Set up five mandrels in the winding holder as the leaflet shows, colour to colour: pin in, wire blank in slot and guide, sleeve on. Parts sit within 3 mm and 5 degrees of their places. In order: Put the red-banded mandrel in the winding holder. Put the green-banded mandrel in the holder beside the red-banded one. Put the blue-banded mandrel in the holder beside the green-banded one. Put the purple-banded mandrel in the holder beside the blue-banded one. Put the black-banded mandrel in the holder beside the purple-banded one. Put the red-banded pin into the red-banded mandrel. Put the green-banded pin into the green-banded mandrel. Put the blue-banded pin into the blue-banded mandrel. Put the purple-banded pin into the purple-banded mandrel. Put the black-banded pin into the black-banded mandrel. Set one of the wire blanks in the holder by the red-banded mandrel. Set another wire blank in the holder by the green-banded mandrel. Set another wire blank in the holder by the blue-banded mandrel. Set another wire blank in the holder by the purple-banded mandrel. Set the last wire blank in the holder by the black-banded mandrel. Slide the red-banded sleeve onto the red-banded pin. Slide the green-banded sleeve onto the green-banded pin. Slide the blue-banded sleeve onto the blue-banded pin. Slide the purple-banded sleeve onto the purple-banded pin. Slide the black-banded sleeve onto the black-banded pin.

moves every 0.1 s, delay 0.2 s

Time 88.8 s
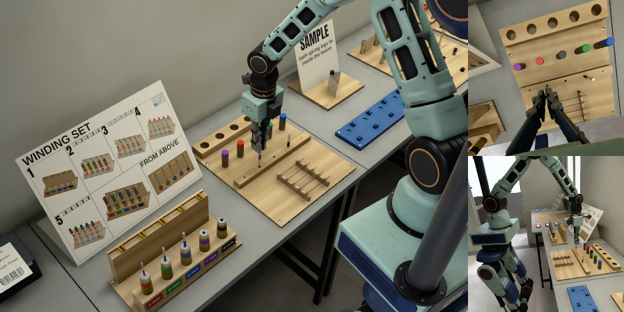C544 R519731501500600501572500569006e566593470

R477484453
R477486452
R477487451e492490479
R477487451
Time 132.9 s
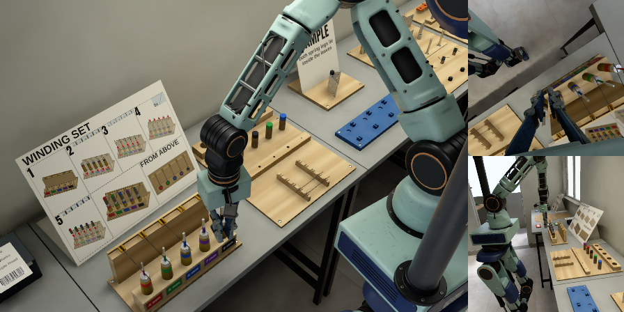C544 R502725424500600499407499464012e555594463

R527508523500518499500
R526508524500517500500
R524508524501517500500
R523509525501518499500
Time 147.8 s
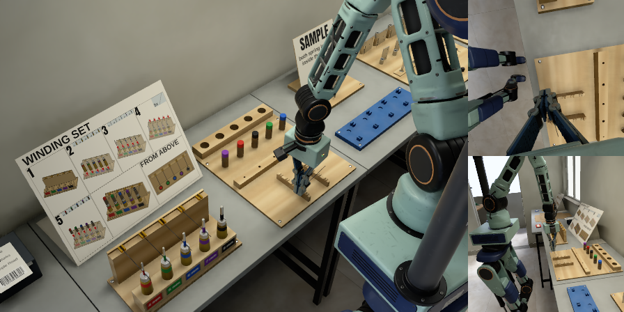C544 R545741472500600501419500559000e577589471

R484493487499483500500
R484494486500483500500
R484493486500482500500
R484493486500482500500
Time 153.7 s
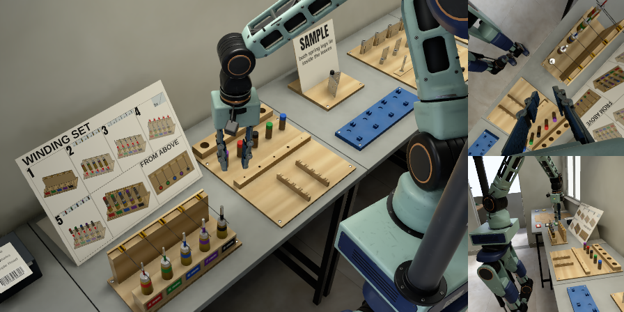C544 R504705462501600499401501488036e577589470

R503518539501519500500
R502519539501519500500
R502518538501518500500
R503518539501519501500
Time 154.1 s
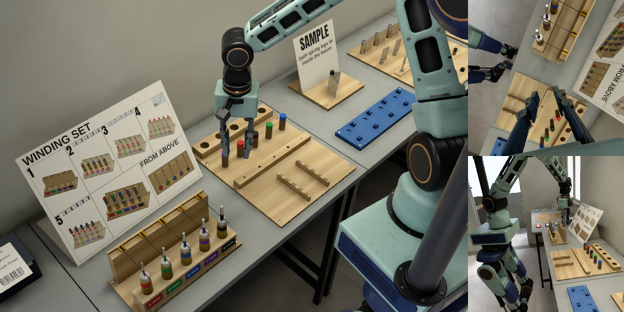C544 R505713479501600499402501518036e576594476

R503518539501519501500e499516514
R503518539501519500500e498518515
R503518538501519500500
R503519538501519500500
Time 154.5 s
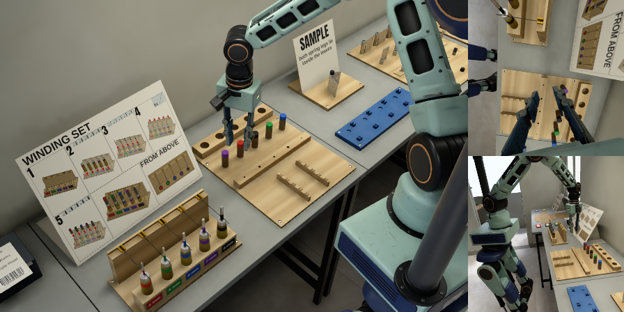C544 R505721496501600499411501545036e575602482

R503520538501518500500
R502521536501516500500
R502522525501509501500
R501520513
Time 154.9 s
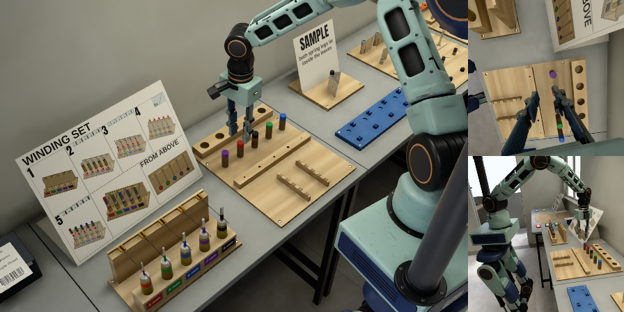C544 R506730513501600499427502568036e572611488

R500512505501500500500
hold
hold
hold
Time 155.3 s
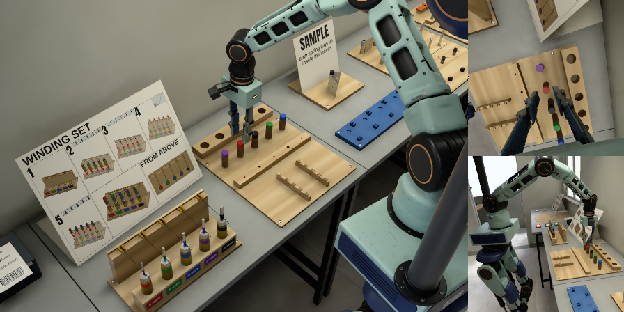C544 R507737519501600499431501572036e571615490

R501506500501500501500
R501512500
R500514500
R500512500
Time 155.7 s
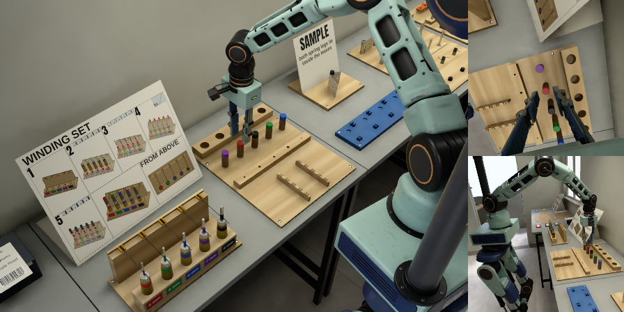C544 R507739519500600500431500572036e571616491

R500508500
R500505500
hold
hold
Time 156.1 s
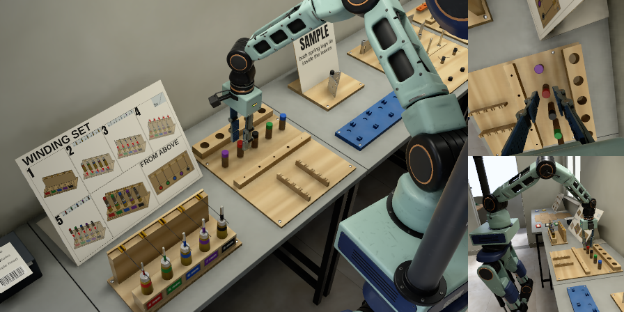C544 R507743519500600500431500572036e570618491

hold
R500500500500500500464
hold
hold
hold
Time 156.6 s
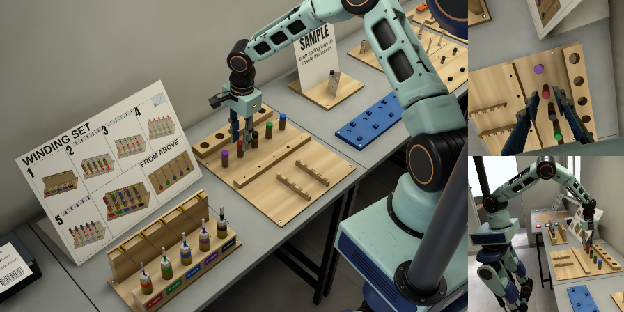C544 R507744519500600500431500572034e570618491

hold
hold
R500495500
R500486500
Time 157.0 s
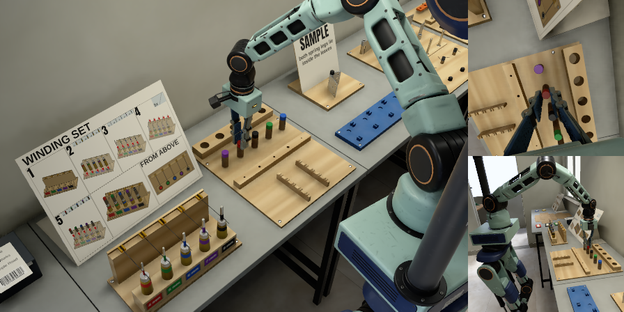C544 R507744519500600500431500572019e570618491

R500477500
R500471500
R498467495
R493463486
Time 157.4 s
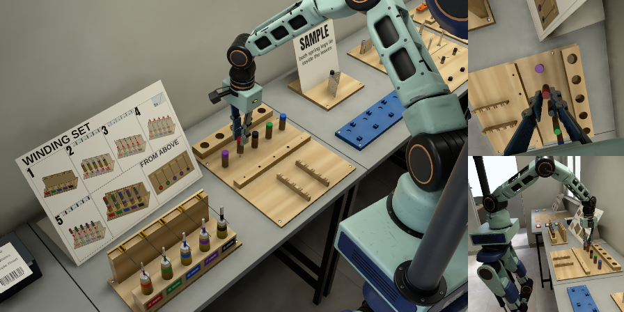C544 R507737519500600500431500572019e572613489

R488466474e501479486
R483473463
R481482458
R478487455
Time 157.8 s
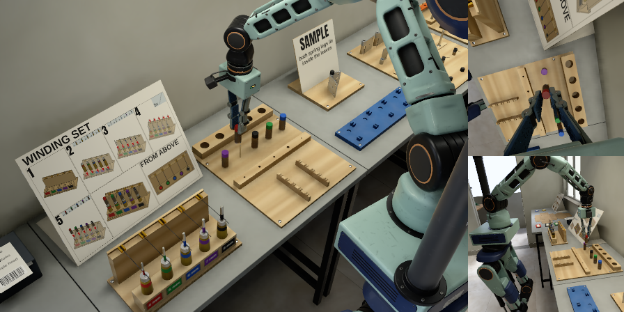C544 R503722510500600501431499572019e572603483

R479490454
R479490454
R479490454
R478490454
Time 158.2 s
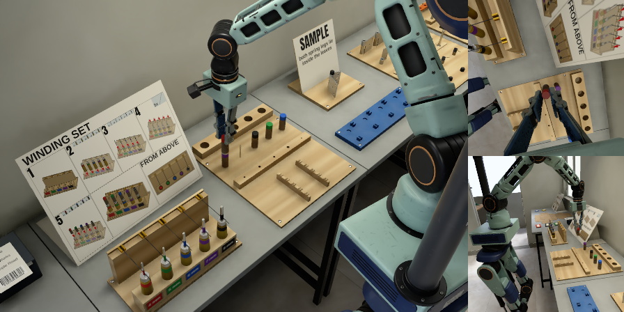C544 R495716490500600500431500572019e566597474

R479491453
R479490454
R479490454
R479490454e484499485
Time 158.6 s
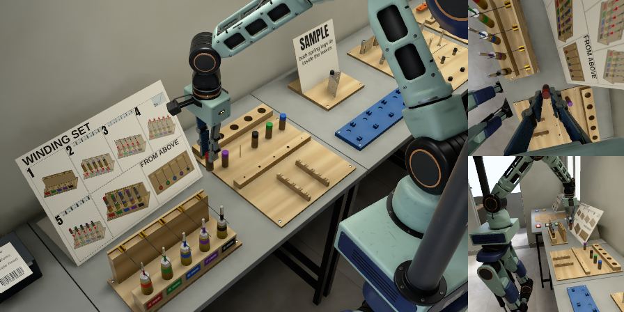C544 R486712470500600500431500572019e558594466

R479490454
R479490454
R479491453
R479491454
